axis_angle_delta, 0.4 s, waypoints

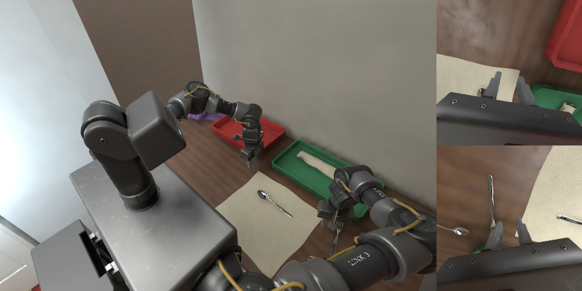R 560 -224 887, 0 0 -100, -50 87 0, 29. L 587 187 909, 3 0 -100, 100 1 3, 34. Base. Camera 10 -310 1755, 44 58 -68, 73 -67 -9

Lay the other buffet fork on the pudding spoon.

right position: 0.6 -3.6 -1.2; rotation: -0.01 0.00 -1.00 11.7
left position: 0.0 0.0 0.0
base: 0.0 0.0 0.0
